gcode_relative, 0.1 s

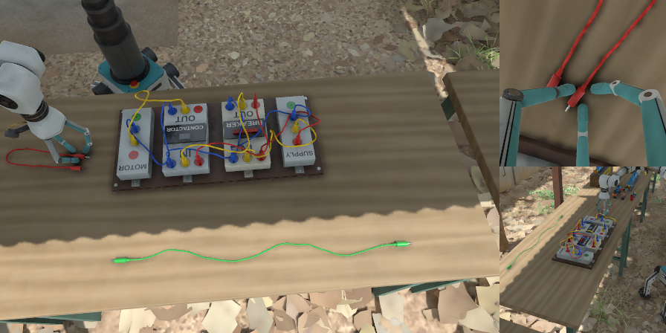R 538 -473 12, 0 0 -100, -62 79 0, 26, tips 0 -19 200, 17 10 199, -17 10 199. Base. Camera 1236 -495 876, -30 32 -90, 76 65 -2

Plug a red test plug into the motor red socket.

G91 G1 X0.0 Y0.0 Z0.0 A0.0 B0.0 C0.0 S17.5
M100 (thumb) 0.0 2.6 -0.1
M100 (index) -1.9 -0.9 -0.2
M100 (middle) 1.9 -0.9 -0.1
